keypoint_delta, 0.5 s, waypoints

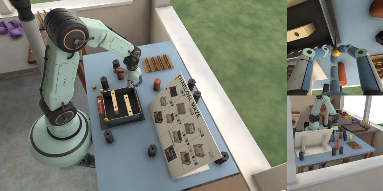R -44 855 635, 3 100 -2, 50 0 86, 14, tips 0 -15 146, 13 9 145, -13 4 145. Base. Camera 932, 1 84 55, 100 -1 0

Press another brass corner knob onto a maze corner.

R499497500497500493505500508t500496499i504502499m496504500 B500500500
